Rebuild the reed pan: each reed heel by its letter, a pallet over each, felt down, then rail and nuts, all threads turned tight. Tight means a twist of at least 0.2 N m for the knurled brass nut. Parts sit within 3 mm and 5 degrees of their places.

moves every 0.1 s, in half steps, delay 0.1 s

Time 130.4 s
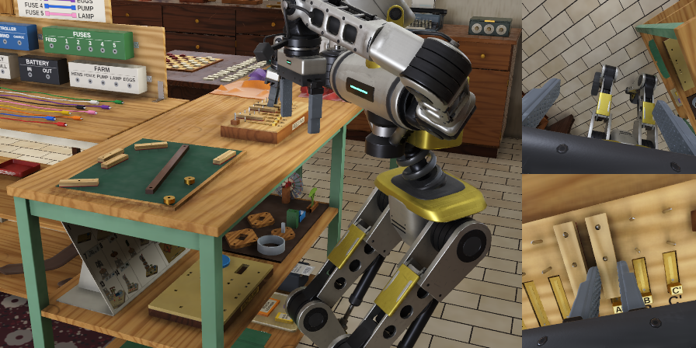C520 R512641787482598508541500591021e573583732 L519586546500600500463500593110e566551495

R500502500500500500510
R500502500500500500503
hold
hold
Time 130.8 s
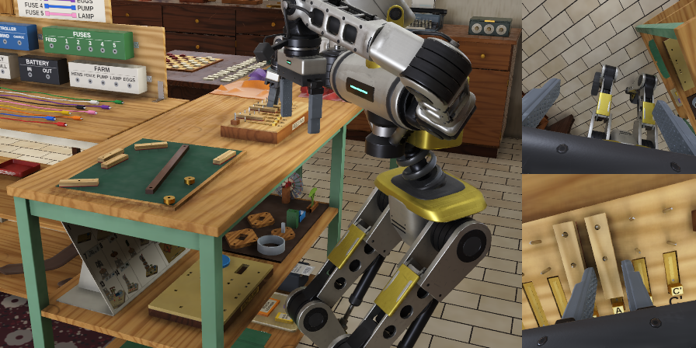C520 R512641787482598508541500591023e573583732 L519586546500600500463500593110e566551495

hold
hold
R500490500
R498478496500498500500
R494458484500492500500
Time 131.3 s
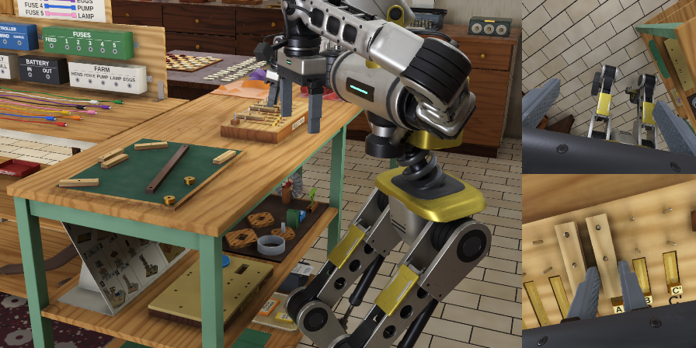C520 R512639787482598508540500591024e573583732 L519586546500600500463500593110e566551495

R489446464500484502500e518486493
R478452437500472504500e528492489
R467470409500462504500e528498489
R461486389500452504500
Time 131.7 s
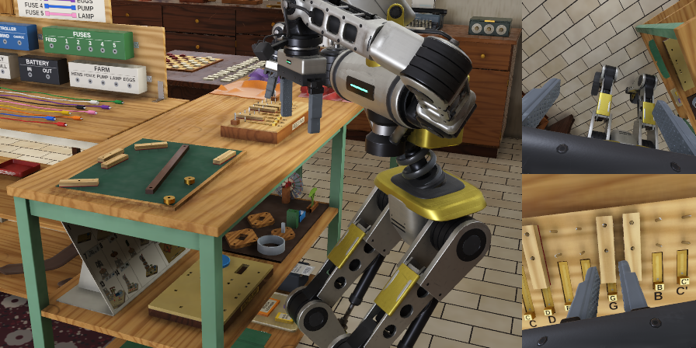C520 R508629774479598505522500598024e578580730 L519586546500600500463500593110e566550495

R458494377500448504500
R456498371500446506500
R456500369498444506506e502514500
R456502367496444506500e490518504
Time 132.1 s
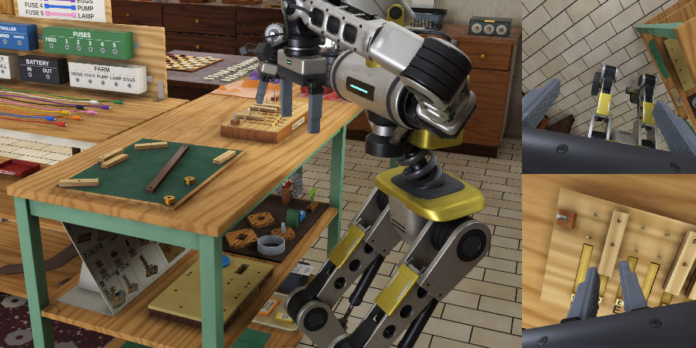C520 R499628747475597496482499598030e581581728 L519586546500600500463500593110e566550495

R456502367496444504505e478512511
R456500367496444504500e462506515
R456500367496444504500e453506519
R456504369494444506500e443506520
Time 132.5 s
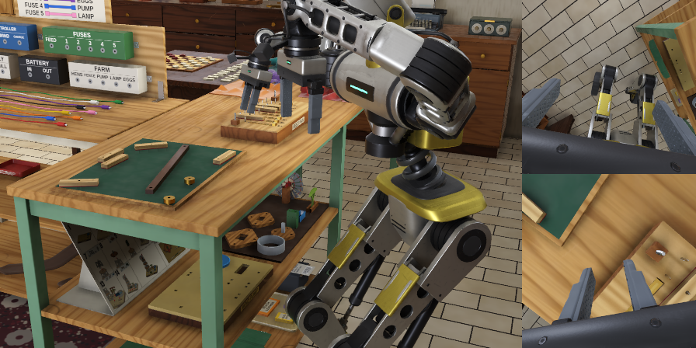C520 R489628719476596484444500583035e574583731 L519586546500600500463500593110e566551495

R458510371494444504500e431508520
R462522377494448504500e420506516
R467536389496454504500e420502512
R473544413496464502500
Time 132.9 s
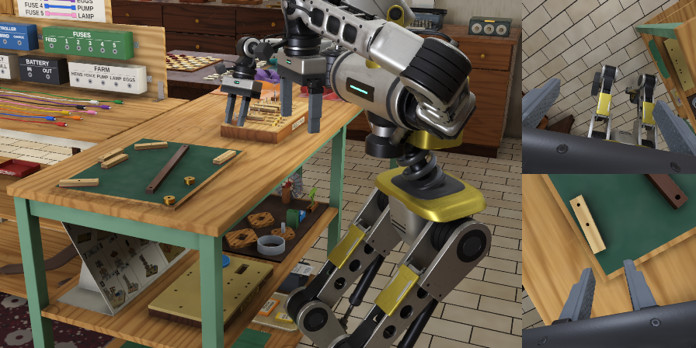C520 R482632696481595474419500559035e562584734 L519586546500600500463500593110e566551495

R482544441496474502500
R491530470498486500500
R496516488
hold
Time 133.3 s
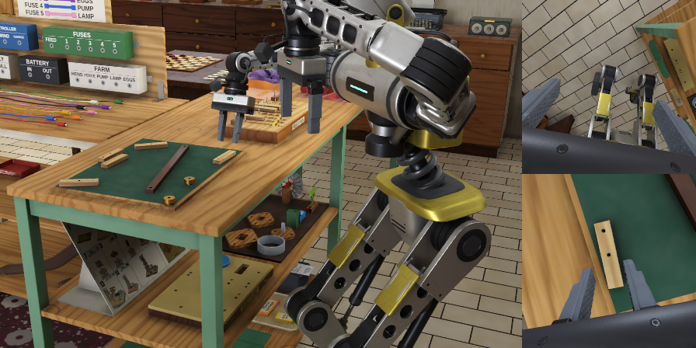C520 R479639684485594470410500545035e551583735 L519586546500600500463500593110e566550495

hold
hold
hold
R500504500
R500508500
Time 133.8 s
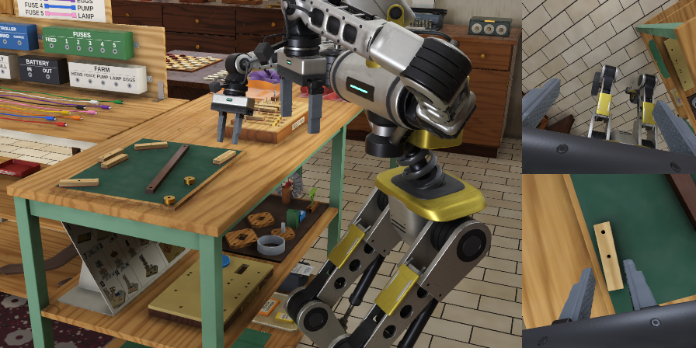C520 R479640684485594470411500545035e550583735 L519586546500600500463500593110e566550495

R500518502
R500528502
R500532500
R500532500
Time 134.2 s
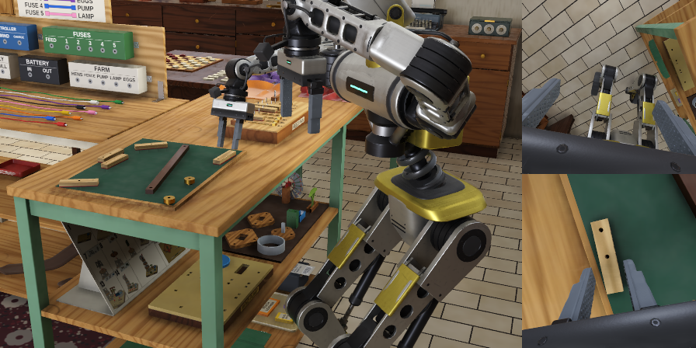C520 R479646684485594470411500545035e549583735 L519586546500600500463500593110e566550495

R500522500
R500512500
hold
hold
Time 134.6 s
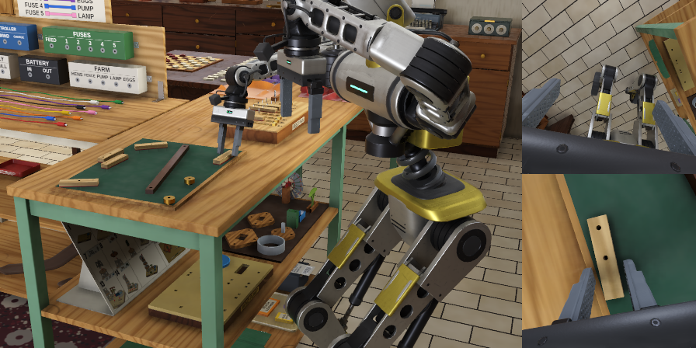C520 R479649684485594470411500545035e549582735 L519586546500600500463500593110e566550495

R500500500500500502465
hold
hold
hold
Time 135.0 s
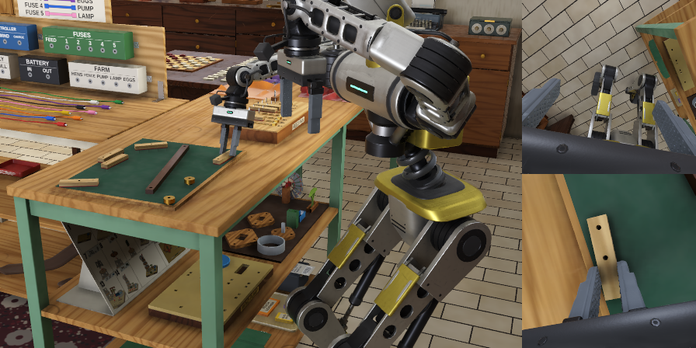C520 R479649684484594470411500545021e549582735 L519586546500600500463500593110e566550495

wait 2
R500492500
R500480502e508508500
R504456514500506500500e522508499
R511434532500512500500e542506499
R520424559500524498500e562504496
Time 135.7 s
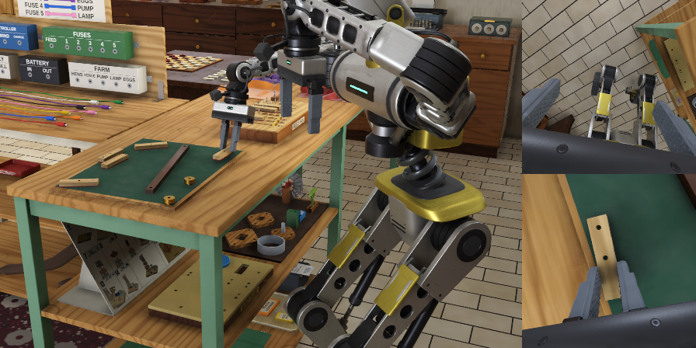C520 R479642686483594470412500547021e554584735 L519586546500600500463500593110e566550495

R527428585500534498500
R533450605500542500500
R537474617500546500500
R540490625500548500500e577504476
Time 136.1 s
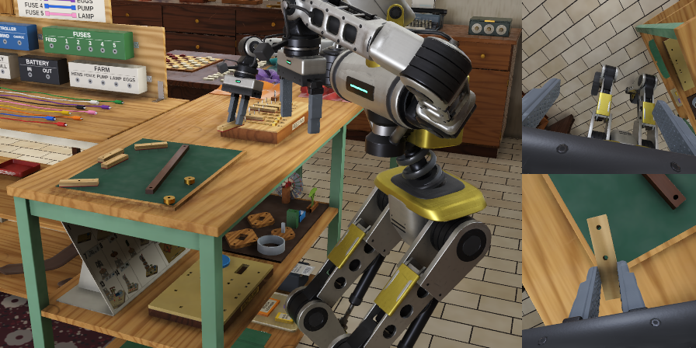C520 R486629706476594475427500569021e571584732 L519586546500600500463500593110e566550495

R540498627500550500500e563510476
R542500627500550500500
R542500627502550498500
R542500627502550498500
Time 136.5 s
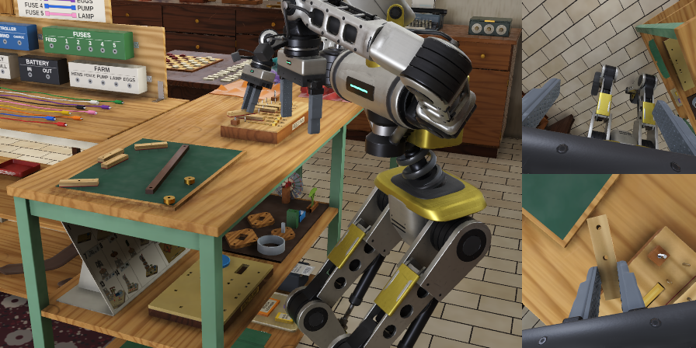C520 R493628729469594483453500588021e581585728 L519586546500600500463500593110e566550495

R542500627502550500500e516500492
R542500627502550500500e508502496
R542500627500548500500e496500502
R542502627502548500500
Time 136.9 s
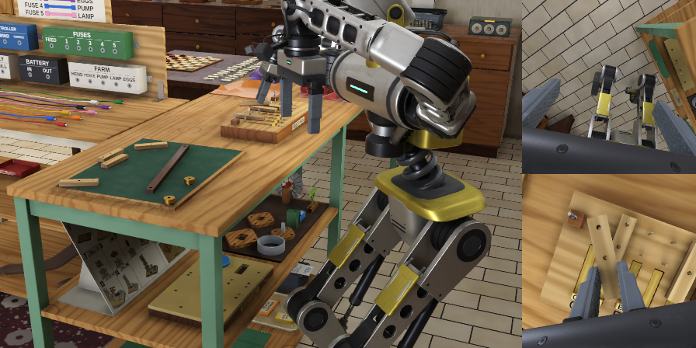C520 R504628760466594497493501600021e585584727 L519586546500600500463500593110e566550495

R542502625502548500500
R539506617502546500500
R535512603502542500500
R526520579502532498500
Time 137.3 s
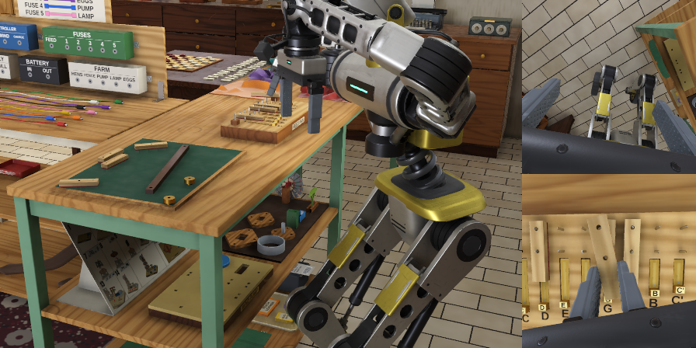C520 R512629783466594507523501597021e581583728 L519586546500600500463500593110e566550495

R516524554502520498500
R505522528502510500500
R500512510
hold
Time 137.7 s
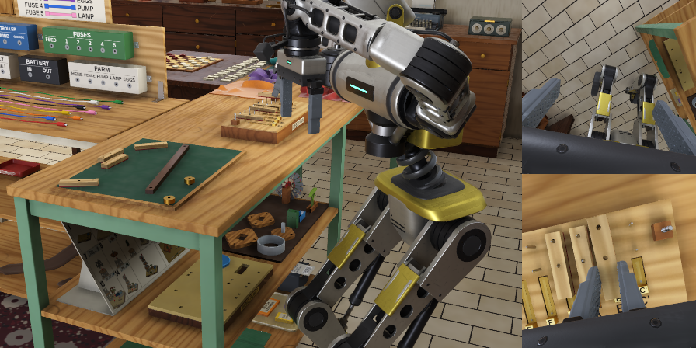C520 R516633796469594513540500592021e576583730 L519586546500600500463500593110e566550495

R500502500500500500500
hold
hold
R498502498
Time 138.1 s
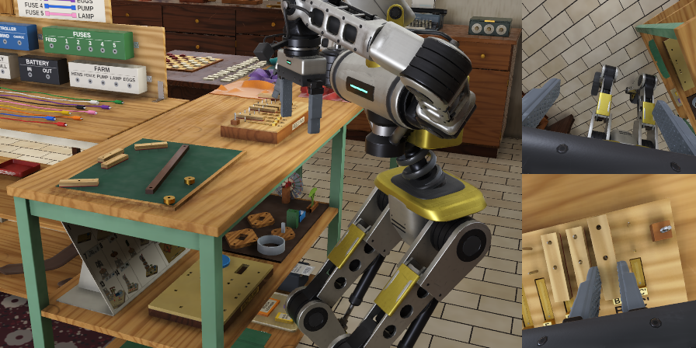C520 R516634796469594514540500592021e576584730 L519586546500600500463500593110e566550495

R500506498
R500510500
R500512500e500510500
R500512500e500510500
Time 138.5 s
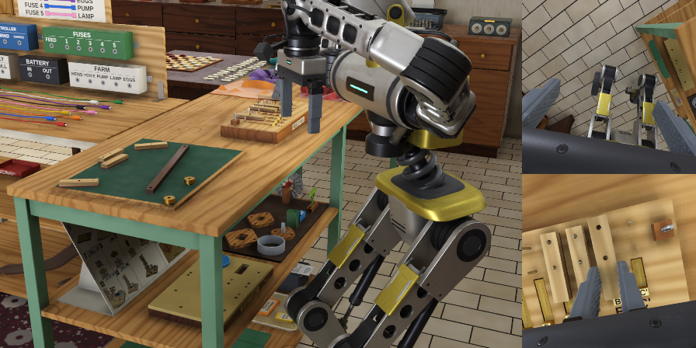C520 R516635796469594514540500592021e577584730 L519586546500600500463500593110e566550495

R500512500e500508500
R500516500e498512500
R500520500e498514500
R500516500e500504500
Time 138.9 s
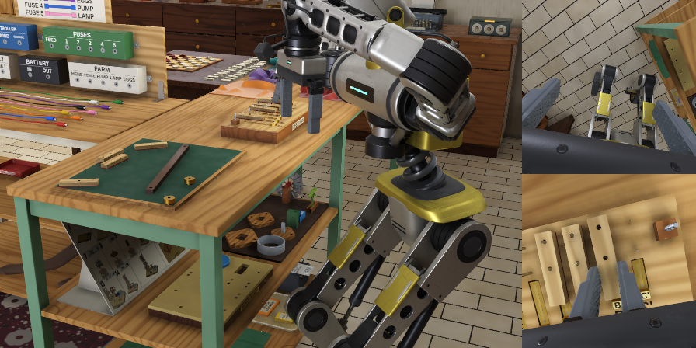C520 R516639796468594514540500592021e576587730 L519586546500600500463500593110e566550495

R502512500e500506500
R500504500e500500500
hold
hold
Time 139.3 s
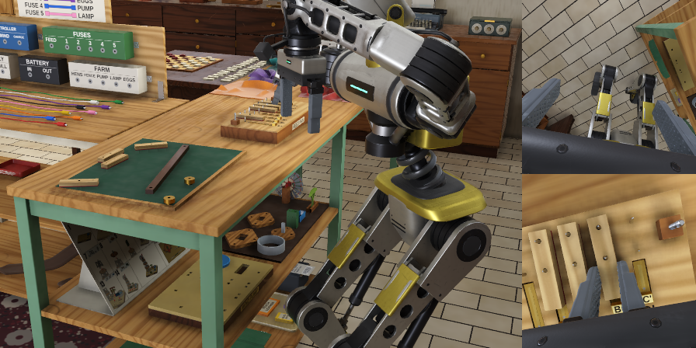C520 R516641796468594514540500592021e576587730 L519586546500600500463500593110e566551495

hold
R500502500500500500510
R500502500500500500503
hold
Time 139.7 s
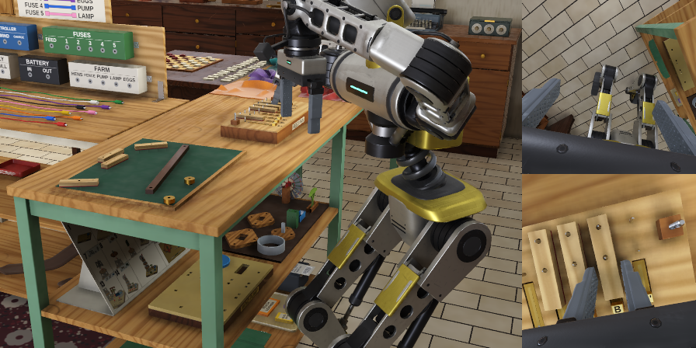C520 R516641796469594514540500592029e576587730 L519586546500600500463500593110e566551495

hold
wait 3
R500492500
R498480498
R488458486500496500500
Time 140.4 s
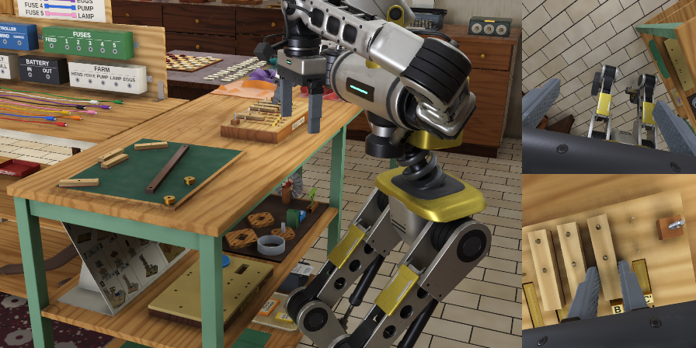C520 R516640796468594514540500592024e576586730 L519586546500600500463500593110e566551495

R473444471500490500500
R452450449500480500500e500480500
R434468430500474500500e494492502
R417484414500468500500e486498506
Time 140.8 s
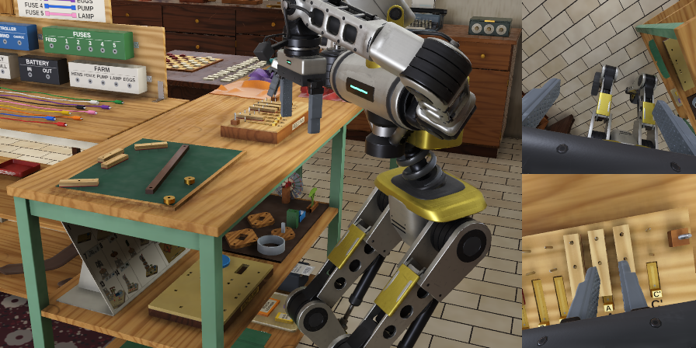C520 R508630788467594511530500595024e577582730 L519586546500600500463500593110e566550495

R409496405500466500500e476500509
R407500403500464500500e468500511
R409500403498464500500e458500513
R409500403498464500500e450500515
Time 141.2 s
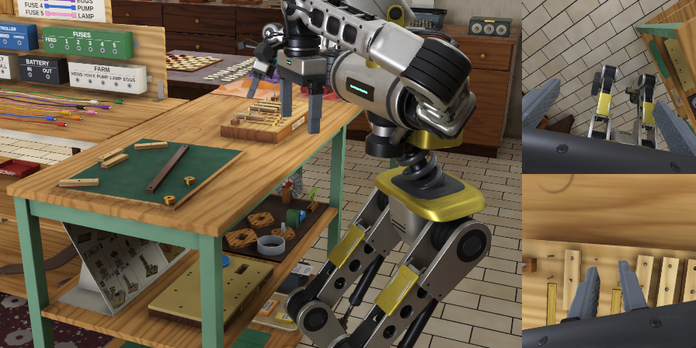C520 R489628767466594502505499600024e570582733 L519586546500600500463500593110e566551495

R409500403500464500500e442500514
R409500403500464500500e434500512
R409500403498464500503e426500510
R409500403498464500500e420500506
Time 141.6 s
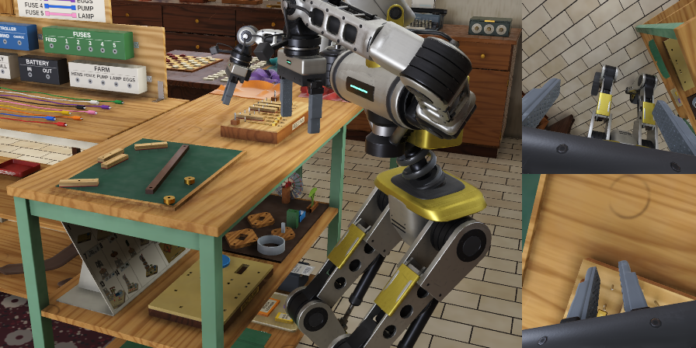C520 R470628746467594493479500598024e556582735 L519586546500600500463500593110e566550495

R411500403500464500503e414500501
R411500403500464502500e408500495
R409500403500464502500e404500489
R409500403500464500500
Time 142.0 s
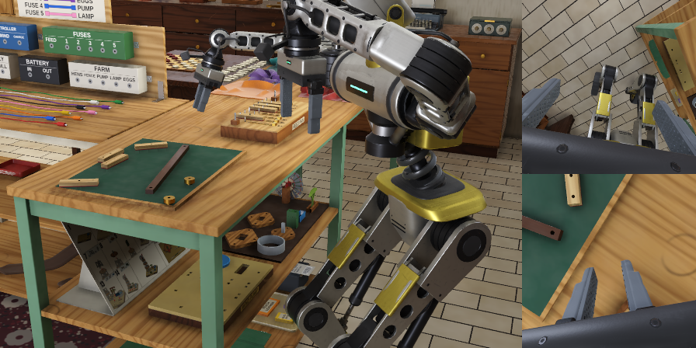C520 R450629725470594484453500588030e536582734 L519586546500600500463500593110e566550495

R411500403500464500500
R411500405500464502500
R411500405500466502500
R411502403500466500500
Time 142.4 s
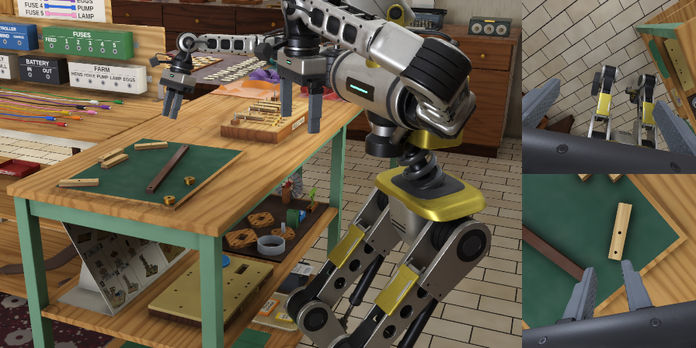C520 R433629707475594477434500575030e518582729 L519586546500600500463500593110e566550495

R411508405500464500500
R415522410500466502500e401502417
R424536418500470502500e413504411
R440542436500476502500
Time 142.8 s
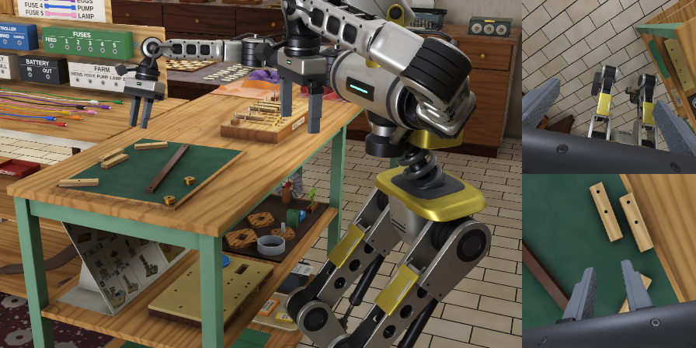C520 R414631686482594471416501555030e496583713 L519586546500600500463500593110e566550495

R459542455500484502500
R477530479500492502500
R490518492
hold
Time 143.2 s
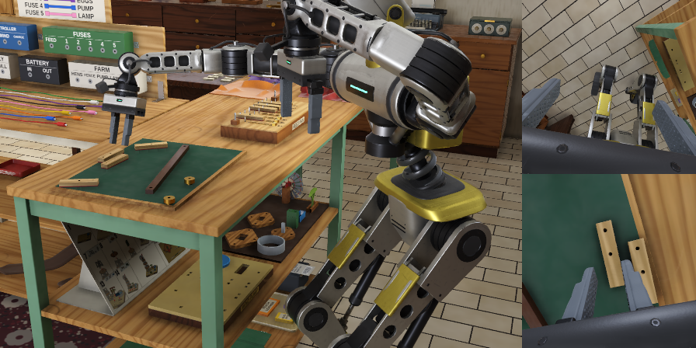C520 R405639676485594469410500543030e485585698 L519586546500600500463500593110e566550495

R500502500500500500500
hold
hold
R500506502
R500512502
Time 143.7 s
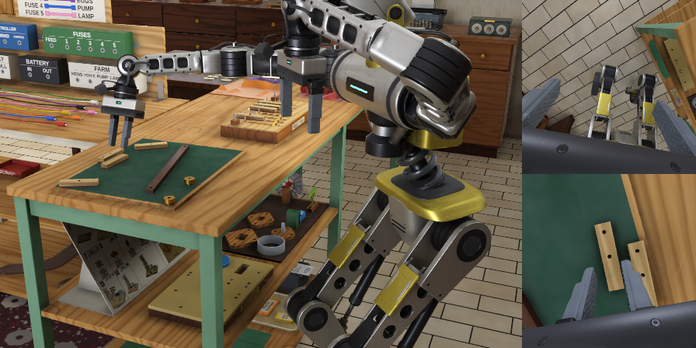C520 R405640675485594469410500543030e485586698 L519586546500600500463500593110e566550495

R500520500
R500522498
R500520500
R500516500
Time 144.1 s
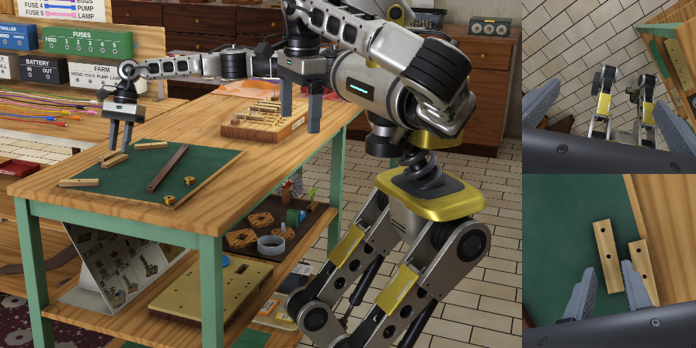C520 R405644675485594469410500543030e485587697 L519586546500600500463500593110e566550495

R500512500
R500508500
R500510500
R500516500
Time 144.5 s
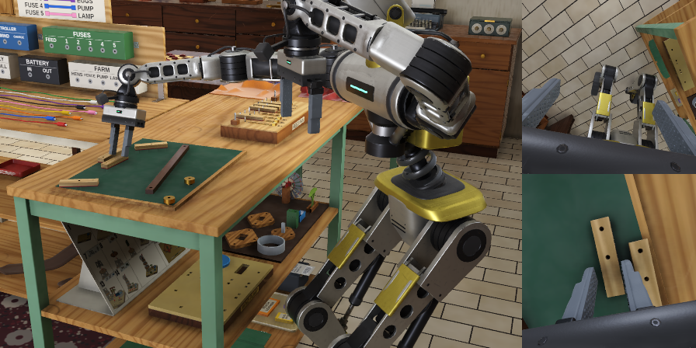C520 R405647676485594469410500543030e484589697 L519586546500600500463500593110e566550495

R500512500
hold
hold
R500500500500500500470
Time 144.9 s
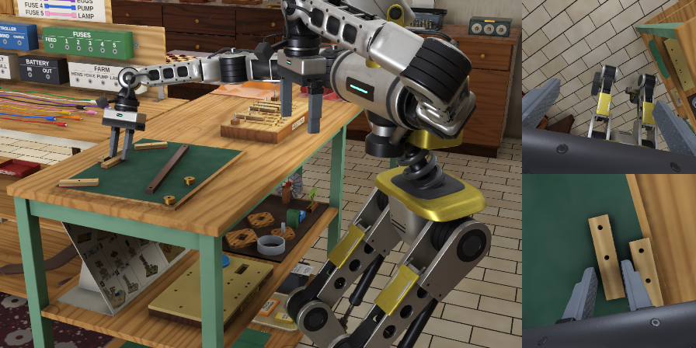C520 R405649676485594469410500543030e484590697 L519586546500600500463500593110e566550495

hold
hold
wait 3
R502492500
R504478504500502500500
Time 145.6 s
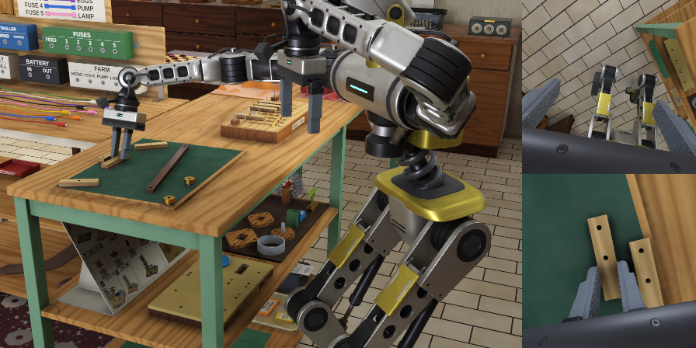C520 R405649676485594469410500543021e485589697 L519586546500600500463500593110e566550495

R512448516500506500500
R527424531500510500500
R548418555500518500500
R568430576500526500500
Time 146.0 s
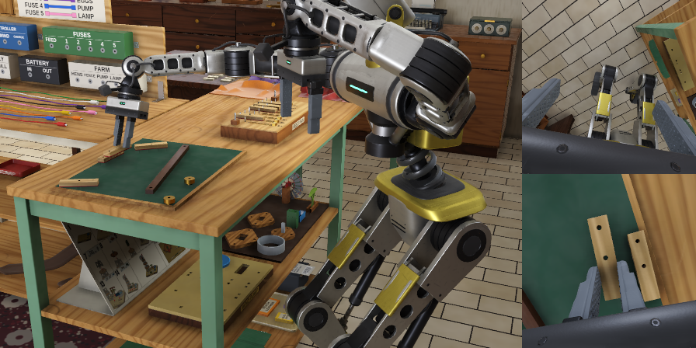C520 R409636680483594470412500548021e492584708 L519586546500600500463500593110e566550495

R583458592500532498500
R589482599498534498500
R591496603498536498500
R593500605500536500500
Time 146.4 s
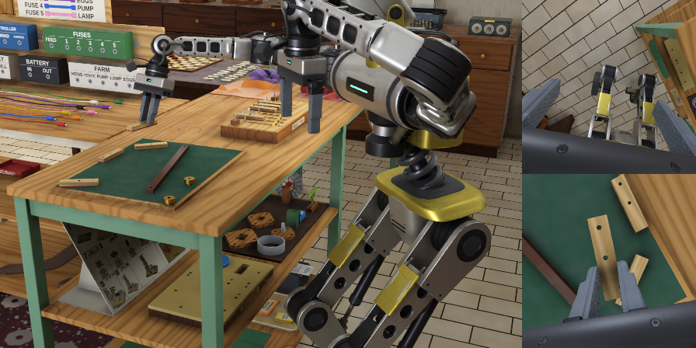C520 R427628700476594475426500568021e514582726 L519586546500600500463500593110e566550495

R593502605500536500500
R593500605500536498500e607500535
R591500603500534498500e601504525
R591502603500534498500e601504517
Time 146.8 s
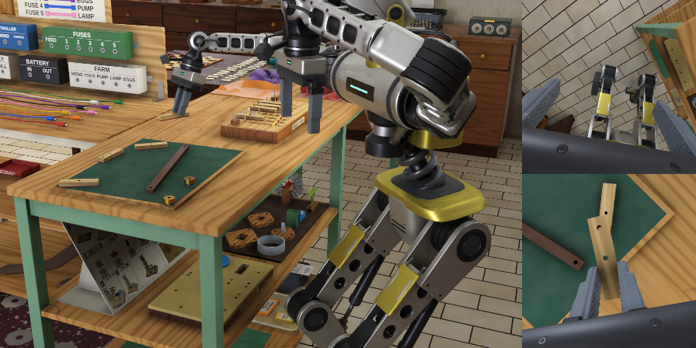C520 R444628720471594481445500583021e532582733 L519586546500600500463500593110e566551495

R593500603500536500500e596502509
R593500605500536500500e590502501
R593500603500536500500e582500496
R593500603500536498500e572500492
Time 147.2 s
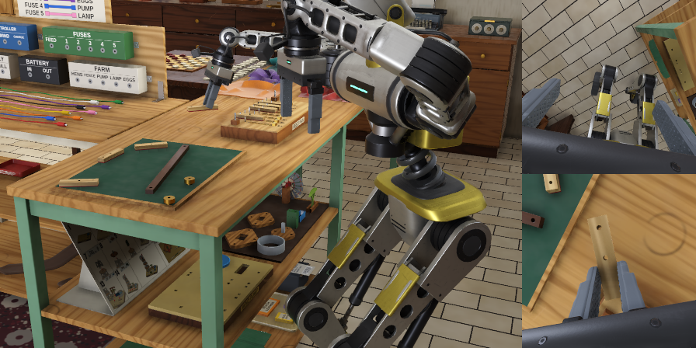C520 R464628742467594489468500595021e553582735 L519586546500600500463500593110e566550495

R593500605500536498500e564500490
R593500605500536500500e556500488
R593500605500536500500e546500489
R593500605502534500500e536500491
